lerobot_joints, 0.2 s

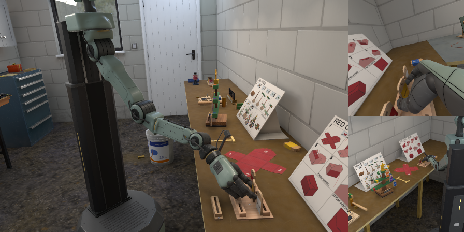R joints -5 40 45 -20 -28 87, 929 69 45, 60 47 -64, 62 -79 0, 28, tips 19 23 149, 19 88 150, 8 53 90, -13 48 80. Torso joints 595. Base. Camera 1334 -640 601, -71 63 -32, 68 73 -6
{"j1.pos": -4.6, "j2.pos": 40.1, "j3.pos": 45.2, "j4.pos": -20.3, "j5.pos": -28.3, "j6.pos": 86.9, "grip.pos": 24, "thumb_x.pos": 19.5, "thumb_y.pos": 23.5, "thumb_z.pos": 148.8, "index_x.pos": 19.5, "index_y.pos": 88.5, "index_z.pos": 149.8, "middle_x.pos": 8.2, "middle_y.pos": 52.7, "middle_z.pos": 89.8, "ring_x.pos": -13.3, "ring_y.pos": 48.4, "ring_z.pos": 80.1, "t1.pos": 595.2, "forward.pos": 0.0, "left.pos": 0.0, "turn_left.pos": 0.0}

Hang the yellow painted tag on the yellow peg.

{"j1.pos": -4.6, "j2.pos": 40.0, "j3.pos": 45.3, "j4.pos": -20.3, "j5.pos": -28.4, "j6.pos": 86.9, "grip.pos": 23, "thumb_x.pos": 19.4, "thumb_y.pos": 26.5, "thumb_z.pos": 148.8, "index_x.pos": 19.4, "index_y.pos": 87.8, "index_z.pos": 150.3, "middle_x.pos": 8.2, "middle_y.pos": 52.7, "middle_z.pos": 89.9, "ring_x.pos": -13.3, "ring_y.pos": 48.2, "ring_z.pos": 80.5, "t1.pos": 595.2, "forward.pos": -0.2, "left.pos": 0.0, "turn_left.pos": 0.0}
